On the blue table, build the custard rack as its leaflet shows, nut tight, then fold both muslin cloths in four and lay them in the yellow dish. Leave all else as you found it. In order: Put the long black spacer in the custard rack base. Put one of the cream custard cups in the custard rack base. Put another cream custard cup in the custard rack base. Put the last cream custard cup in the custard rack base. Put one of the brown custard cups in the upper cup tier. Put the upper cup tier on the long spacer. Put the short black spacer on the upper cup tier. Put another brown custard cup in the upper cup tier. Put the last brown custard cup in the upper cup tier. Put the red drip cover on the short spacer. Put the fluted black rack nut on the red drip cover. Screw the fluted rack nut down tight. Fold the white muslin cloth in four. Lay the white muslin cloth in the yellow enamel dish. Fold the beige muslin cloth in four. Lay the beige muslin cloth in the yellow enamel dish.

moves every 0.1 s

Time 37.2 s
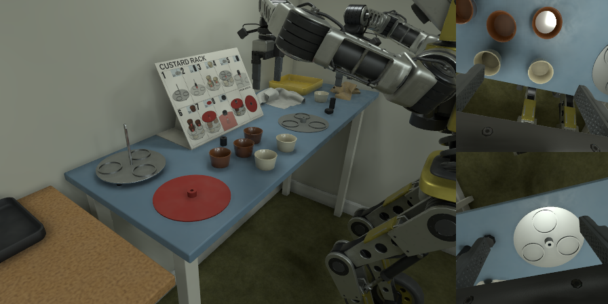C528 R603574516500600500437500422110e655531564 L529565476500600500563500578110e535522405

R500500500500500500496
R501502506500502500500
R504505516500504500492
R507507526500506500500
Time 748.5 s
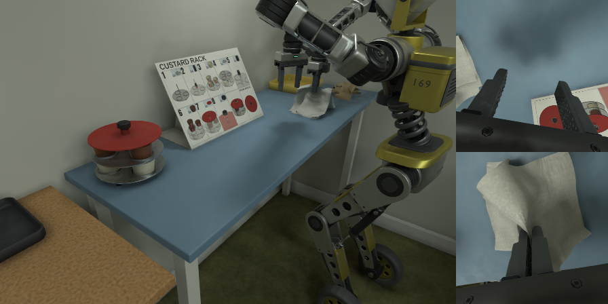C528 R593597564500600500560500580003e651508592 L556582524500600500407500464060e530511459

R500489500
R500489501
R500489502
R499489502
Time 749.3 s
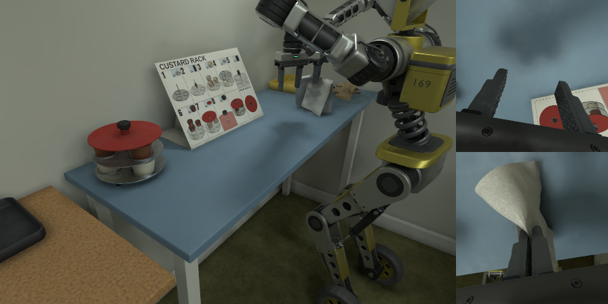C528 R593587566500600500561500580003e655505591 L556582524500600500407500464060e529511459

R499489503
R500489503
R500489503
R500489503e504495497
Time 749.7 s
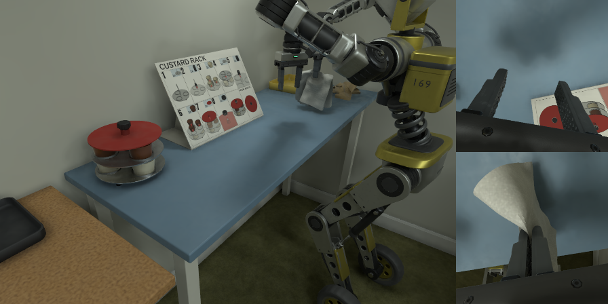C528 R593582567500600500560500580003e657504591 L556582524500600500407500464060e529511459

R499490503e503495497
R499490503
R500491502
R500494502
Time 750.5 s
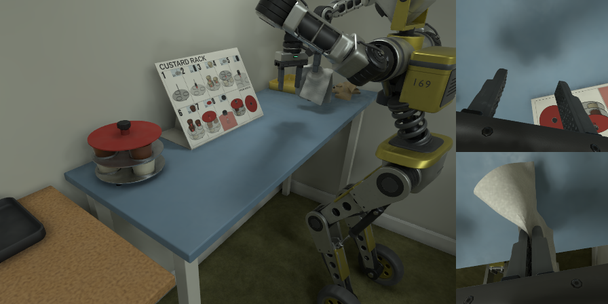C528 R593577568499600500560500580003e659502590 L556582524500600500407500464060e530511459

hold
hold
hold
hold
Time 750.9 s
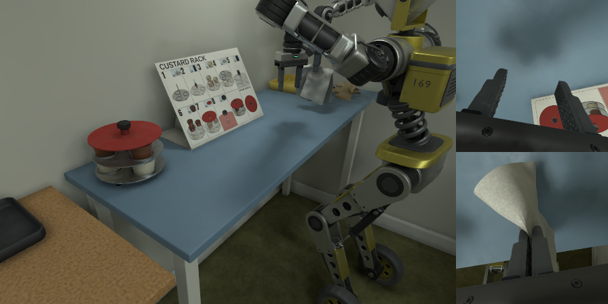C528 R593577568500600500560500580003e659502590 L556582524500600500407500464060e530511459

hold
hold
hold
hold
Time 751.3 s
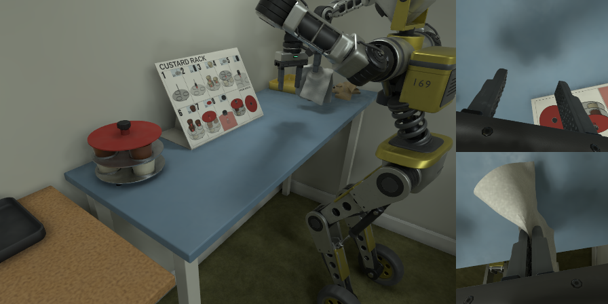C528 R593577569500600500560500580003e659502590 L556582524500600500407500464060e530511459

hold
hold
hold
hold
B502500500
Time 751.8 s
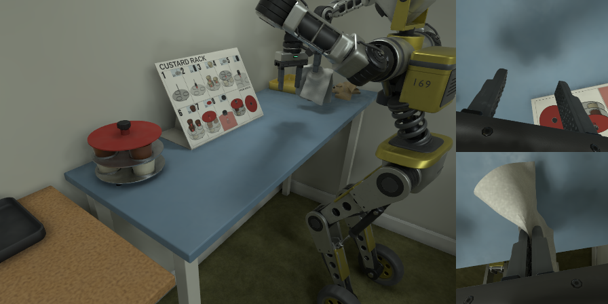C528 R593577569500600500560500580003e659502590 L556582524500600500407500464060e530511459

B504500500
B505500500
B506500500
R500500500 B507500500
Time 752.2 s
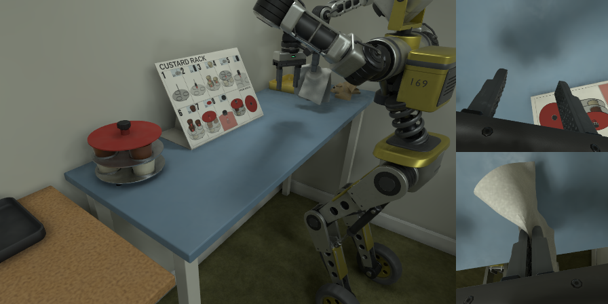C528 R591577570500600500560500580003e658502592 L555582525500600500407500464060e528511460

B508500500
B509500500
B510500500
B510500500
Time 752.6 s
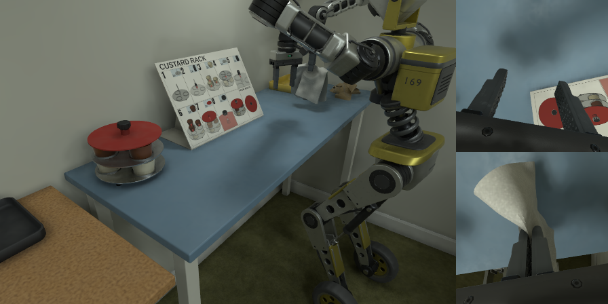C528 R588577574500600500560500580003e655502595 L552582529500600500407500464060e526511463

B510500500
B510500500
B510500500
B509500500
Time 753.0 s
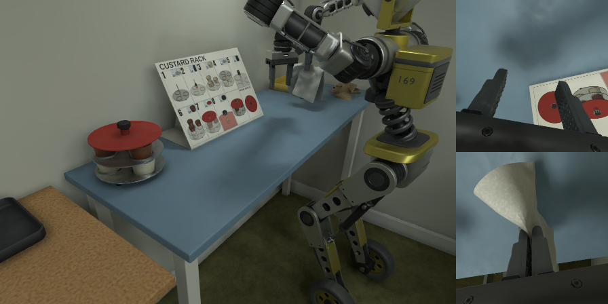C528 R586577577500600500560500580003e652502598 L549582532500600500407500464060e523511467

B509500500
B508500500
B507500500
B505500500
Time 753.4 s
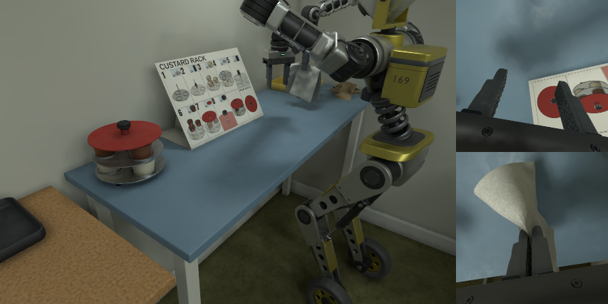C528 R583577579500600500560500580003e650502601 L547582535500600500407500464060e520511469

B504500500
hold
hold
hold
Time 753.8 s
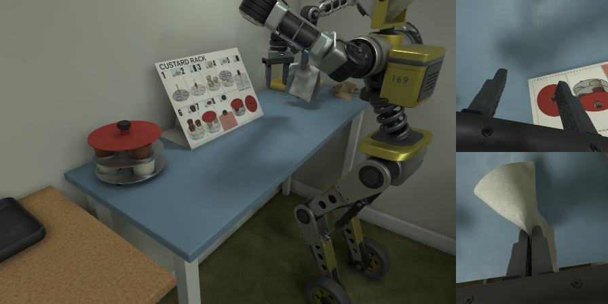C528 R583577580500600500560500580003e649502602 L546582535500600500407500464060e520511470

hold
hold
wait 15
R498500504
R496500509
